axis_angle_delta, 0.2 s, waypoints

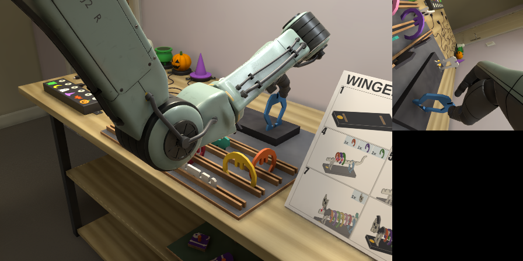R 652 328 141, 53 28 -80, -20 96 20, 13, tips 19 33 149, 20 79 150, 8 52 89, -14 48 79. Base. Camera 108 -402 464, 36 82 -44, 91 -41 -1

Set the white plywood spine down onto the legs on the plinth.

position: 0.0 0.0 4.0; rotation: 0.65 0.68 0.35 0.9; gripper: 1.3; thumb: 0.0 -0.1 0.0; index: 0.0 0.0 0.0; middle: 0.0 0.0 0.0; ring: 0.0 0.0 0.0
base: 0.0 0.0 0.0
